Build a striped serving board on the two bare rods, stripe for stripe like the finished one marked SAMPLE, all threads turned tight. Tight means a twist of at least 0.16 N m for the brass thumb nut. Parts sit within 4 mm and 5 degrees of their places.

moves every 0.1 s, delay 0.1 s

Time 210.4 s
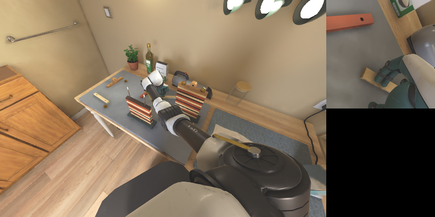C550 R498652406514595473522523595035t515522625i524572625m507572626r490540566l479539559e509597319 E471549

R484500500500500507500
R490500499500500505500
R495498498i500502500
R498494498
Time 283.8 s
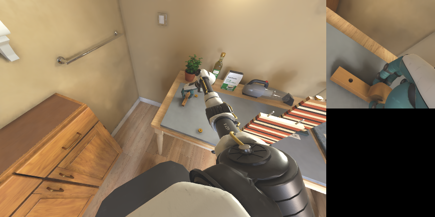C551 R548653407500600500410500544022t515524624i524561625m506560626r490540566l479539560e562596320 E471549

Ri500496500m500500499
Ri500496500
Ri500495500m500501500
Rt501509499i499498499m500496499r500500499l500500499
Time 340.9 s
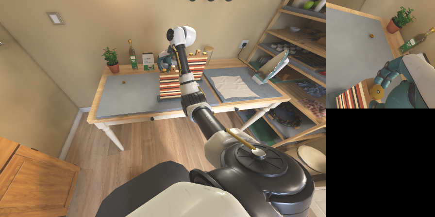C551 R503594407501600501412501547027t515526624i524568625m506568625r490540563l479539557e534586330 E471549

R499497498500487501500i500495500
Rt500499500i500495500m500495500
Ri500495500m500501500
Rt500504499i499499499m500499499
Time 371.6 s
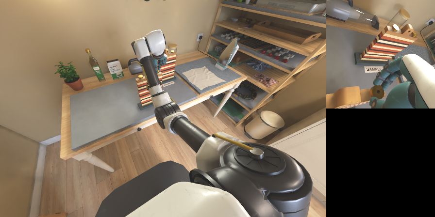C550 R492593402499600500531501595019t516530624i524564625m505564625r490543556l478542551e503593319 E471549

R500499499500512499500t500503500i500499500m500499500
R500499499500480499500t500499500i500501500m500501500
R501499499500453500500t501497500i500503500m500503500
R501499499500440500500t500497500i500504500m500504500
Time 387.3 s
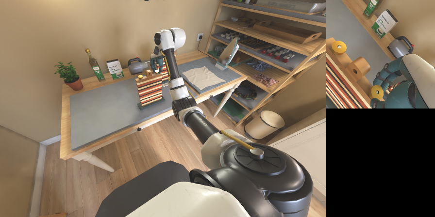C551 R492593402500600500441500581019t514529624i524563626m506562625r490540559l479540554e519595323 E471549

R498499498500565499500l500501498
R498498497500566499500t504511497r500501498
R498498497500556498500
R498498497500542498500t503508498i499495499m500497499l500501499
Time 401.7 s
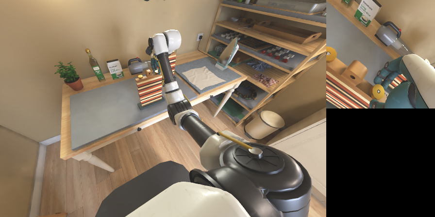C551 R492594402502600500428501570027t515526624i524568626m506568625r490540561l479539555e524591327 E471549

R500497499500458502500t500504500i500494500m501496500r500500505l500500504
R499497498500473501500
R499497498500485501500i500494500m500495500r500500502
R500498498500493500500t500499500i500499499m500495500
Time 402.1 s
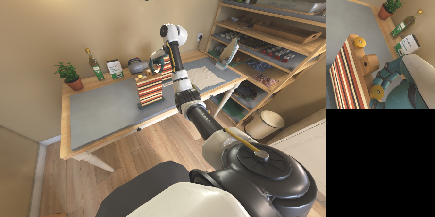C551 R492594402500600500403500525022t515528624i524565626m507565625r490540566l479539559e526583331 E471549

Rt501502499i499497499m500499499
Rt501507499i499495499m500498499r500500498l500500498
Rt501509498i499495499r500500497l501500497
Rt500508498m500498499r500500497
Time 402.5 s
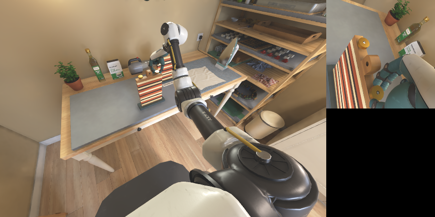C551 R492594402500600500402500521020t515528624i524564626m506564625r490540565l478539559e527582331 E471549

R500498498500502500500i499494499m500497499r500500497l501501497
R500498498500515500500r500500497
R500498498500532500500r500500497l500500498
R500499498500548500500i499494498r500500497l500500498
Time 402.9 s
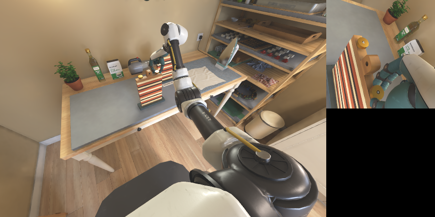C551 R492594402500600500405500533020t514529624i524564626m506564625r490540561l479540555e527587329 E471549

R500499498500558500500t502508499m500496499l500500498
R499498498500563500500t502509498i499493497m500496498r500501497l500501498
R499498498500564500500t502510498l500501498
R499498498500565499500t502511497m500496498
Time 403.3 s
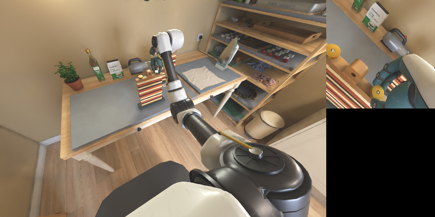C551 R492594402499600499454500589019t514529624i525563625m506563625r490541558l479540553e516596322 E471549

R499498498500566499500r499501499l500501499
R499498498500560499500t503511497l500501499
R499498498501548498500t503510498i498494499
R499498498500521498500t501505499i499497499m500498499
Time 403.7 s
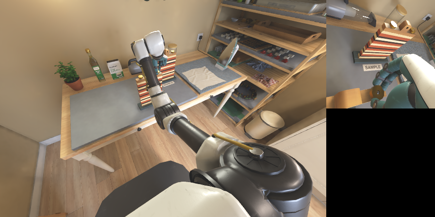C551 R492594402499600500534500594019t514530624i525563625m507563625r490541557l478542551e502592318 E471549

R499498498500489499500t500499500i500500499m500501500r501499500l500499501
R500498499500460500500t500497500i500502500m500502500
R500498499500443500500t500495500i500503500m500504500
R500498499500435500500m500503500
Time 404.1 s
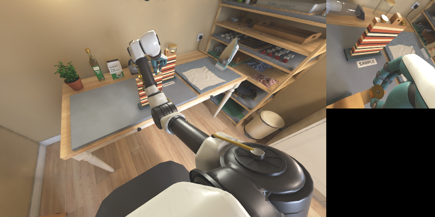C551 R492594402500600500515500599023t514528624i525566625m507565625r491541557l478541552e508595319 E471549

R499498499500434500500t500498500
R499498499500434500500i500502500m500501500r500499502l501499502
R499497499500433501500t501500500r499501505l501498503
R499497498500439501500i499501500m500501500r499500505l501499505
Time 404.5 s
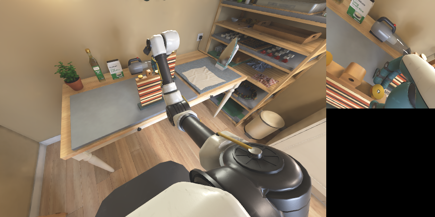C551 R492594402501600500435501576028t514525624i525568625m507568625r491540558l478540553e523593326 E471549

R500497498500451501500r500499504
R499497498500467501500t501504500i499495500m500496500r500500505l500500504
R499497498500481501500r500500504l500500503
R500498498500495501500t500504500i500495500
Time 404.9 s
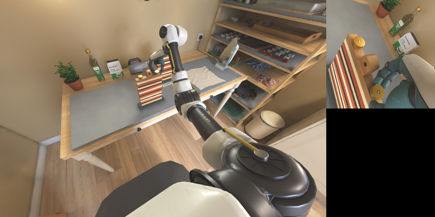C551 R492594402501600500404500526025t515527624i524566625m507567625r490540565l479539558e526584331 E471549

R500498499500509501500t500503500i500495500m500496500
R500498499500526500500t500499500i500499500m499500500
R500499498500544500500t501504499i499497499m500498499r500500499l500500499
R500499498500557500500t501508498i499495498m500497498r500500497l500500497
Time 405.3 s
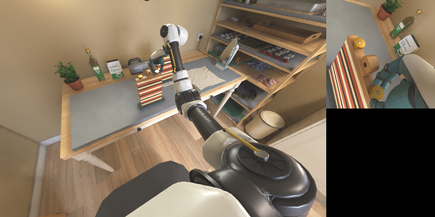C551 R492594402500600500410500543022t515527624i524564626m506565625r490540566l479539560e526589328 E471549

R499498497500561500500t502510498i499494498m500496499l501500497
R499498498500562500500t502510498r500500497
R499498498500563500500t502510497i499493498m500496499r500500497l501501498
R499498498500563499500t502510497m500495498l501501498
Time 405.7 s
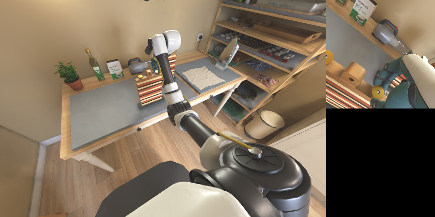C551 R492594402499600500469500595019t514529624i524564625m506563625r490540563l479539557e513596320 E471549

R499498498500562499500r500500497l500500498
R499498498500553498500r500500497l500500498
R499497498500536499500
R499497498500510499500t501505499i499497499m500498499r500500499
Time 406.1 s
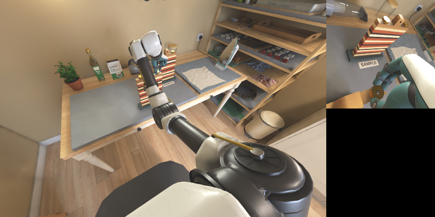C551 R492594402499600500543500591019t514529624i524563625m507563624r490540559l479540554e501591318 E471549

R500498498500483499500t500499500i500499500m500499500r500500502l500500501
R500498498500459499500t500498500i500502500m500502500r500500502
R500498498500443500500t499496500i500503500m500504500
R499498499500437500500
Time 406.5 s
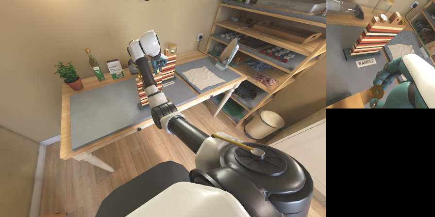C551 R492594402500600500516500599022t515528624i524566626m506564625r490540561l479540554e507595319 E471549

R499498499500435500500t500499500
R499498499500434500500
R499498499500434501500t501500500i500502500m500501500r500500502l500500502
R500497499500439501500
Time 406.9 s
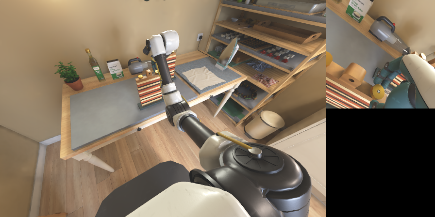C551 R492594402501600500436501577027t514526624i524567626m507567625r490540561l478540555e523593326 E471549

R500497499500451501500t501499501m500501501r500500502
R499497498500466501500t500503501i500494500m500496501r500500504l501499504
R499498498499480501500i500494500
R500498498499490501500t500506500i500494500m500495500
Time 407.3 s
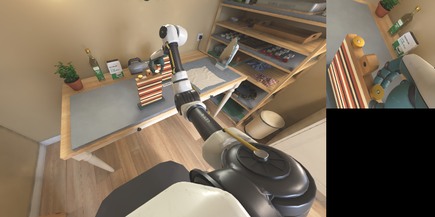C551 R492594402501600501404500527025t515526625i524566626m507566626r490540565l479539558e526584331 E471549

Rt500503500i500494500m500494500
Rt500504499i499497499m500498499
Rt500508498i499496498m500497498r500501498l500500498
Rt501513496i498495497m499496497r500500497l500500497
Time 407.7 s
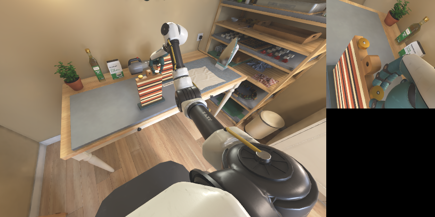C551 R492594402500600500402500521021t515528625i524563626m507564626r490540566l479539560e527583331 E471549

Ri499493498m499494498l501500497
Rr500500497l501500497
R500497498501501500500t501510497m500494498r500500497
R500498498501514500500l500500497
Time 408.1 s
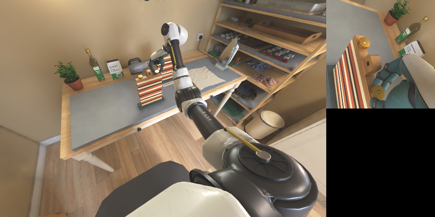C551 R492594402500600500402500522019t515530624i524564626m506564625r491540562l479539556e527583331 E471549

R500498499500532499500r500500497
R500498498500549500500
R500498498500559500500r500500497l500501498
R499498498500562500500
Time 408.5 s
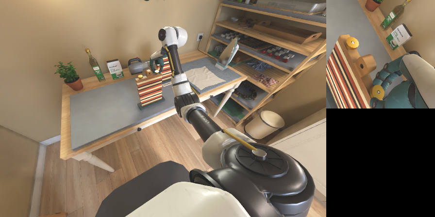C551 R492594402500600500422500562019t515530624i524564626m506563625r491540559l479539554e524593326 E471549

R499498498500564500500
R499498498500565499500m500495498r499501499l500501499
R500498498500567499500
R499497498500559499500
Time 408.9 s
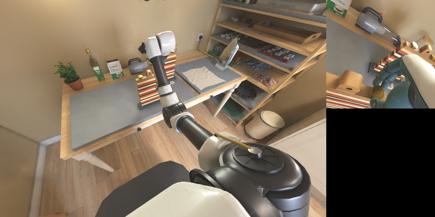C551 R492594402499600500495500600019t515529624i524563626m506563625r490540557l479540552e508596319 E471549

R499497498500549499500m500496498r500501499
R499498498500521498500t501505499i499497499m500498499
R500498498500489499500t501500500i500501500m500501500r500499500
R500498499500460499500t500497500i500503500m500502500r500499501
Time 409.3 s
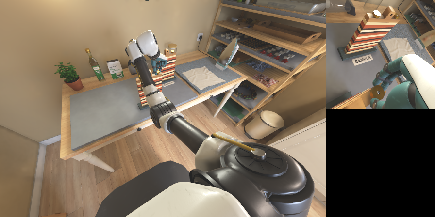C551 R492594402500600500544500590020t514529624i524564626m506564625r490541557l479541552e502593318 E471549

R501498499500443500500t500495500i500504500m500504500
R500498499500436500500i500503500m500504500
R499498499500434500500t500498500i500503500l500500501
R499498499500434500500r500500503l501498502
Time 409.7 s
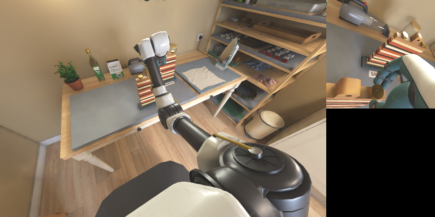C551 R492594402500600500472500596029t515524624i524568626m506568625r490540557l479541552e516596322 E471549

R499498499500434500500m500501500r500499504l500499505
R499497499500440501500i499500500r500500507l500499504
R499497498499452502500r500501504
R499497498499467502500t500505500i499494500m500495500r500501504l501500504
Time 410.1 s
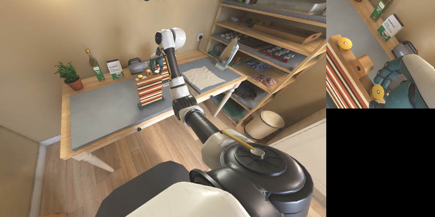C551 R492594402501600501411501545030t515524624i524569626m506569625r490540563l478539556e526587329 E471549

R499498498500481501500i500494500
R500498498500491500500i500494500m500495500
R500498498500497500500t500499500i500493500m500495500l500500501
Rt500502499i500498499m500499499
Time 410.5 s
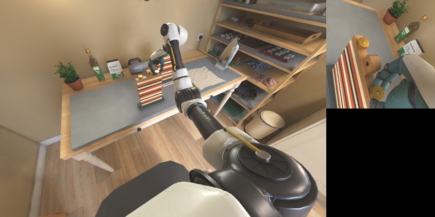C551 R492594402500600500402500522022t515528624i524564626m506565626r490540566l479539560e527583331 E471549

Rt501507498i499497498m500498498r500500499l500500499
R501498499500500500500t501510498m500498499r500500497l500500497
Ri499496499m500497499l501500497
Rt500507499r500500497
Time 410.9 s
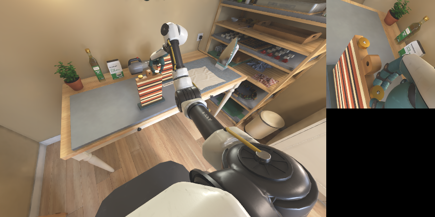C551 R492594402500600500402500521020t515529624i524564625m506564625r490540564l479539558e527583331 E471549

Rt500508498i499493498m500495498r500500497l501501498
Rt501514496i499490497m500492497l500500498
R499498498500501500500t501515495r500500497l500500498
R500498498500507500500t501516495m500492497r500500497l500500498
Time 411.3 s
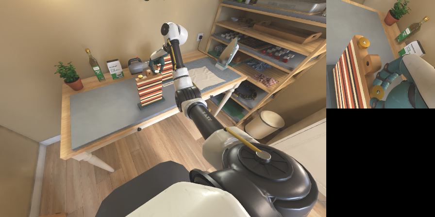C551 R492594402500600500402500522019t515530624i524563625m506564625r490540561l479539555e527583331 E471549

R500498498500514500500l500501498
R500498498500519500500t501515496r500501497l500501498
R500498498500520500500l500501498
R500498498501519500500
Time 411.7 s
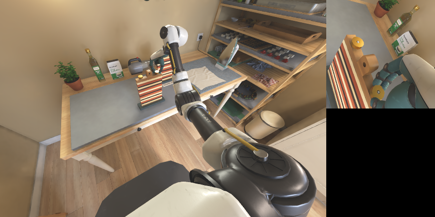C551 R492594402500600500409500542018t514530624i524563625m507564625r491541557l479541552e527588329 E471549

R500498498501519500500m499492497r499501499l500501499
R499498498500519500500
R499498499500519500500t502514496r499501499
R500498499500519500500r500502499
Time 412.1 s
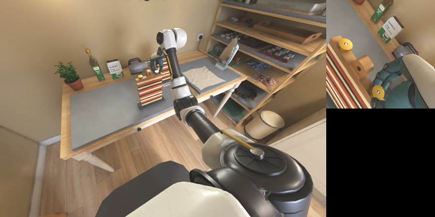C551 R492594402499600500423500564018t514530624i524563625m506563625r490542556l478542551e525592326 E471549

R500498498500518499500t502511497i498493498m500494498r500501500
R500498498500512499500t501504499i499498499m500498499
Rt500499500i500501500m500501500r500499500
R500498499500501500500t500497500i500503500m500504500r500499500
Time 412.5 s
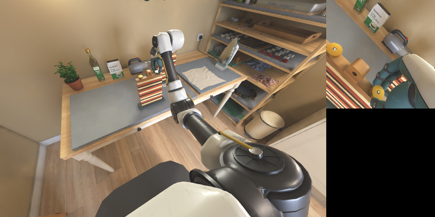C551 R492594402500600500435500576020t514529624i524564625m506564625r490542556l478542551e523594325 E471549

Rt500495500i500505500m500505500
Rt500493500i500508500m500508500r500499504l501498502
Ri499507500m500505500l501497503
Rt501497500i499503500r500499507l500498505
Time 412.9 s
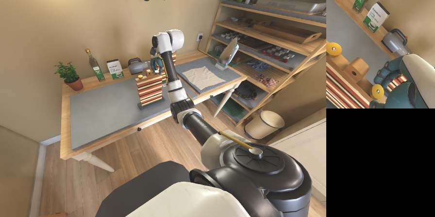C551 R492594402500600500435500576034t514523624i524572626m506572625r490541559l479540553e523594325 E471549

hold
Ri500499500r500500504l500500503
Rr500500502
Rr500500502l501500502
hold
